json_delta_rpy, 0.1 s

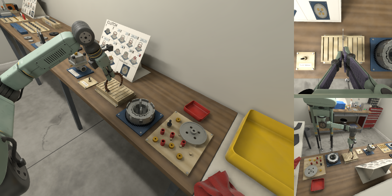R 661 336 129, 38 5 -92, 15 -99 1, 3. Base. Camera 378 -246 547, 52 54 -66, 76 -64 8

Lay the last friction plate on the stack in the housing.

{"arm": {"position": {"x": 0.1, "y": 0.0, "z": 6.9}, "grip": 0.00}}
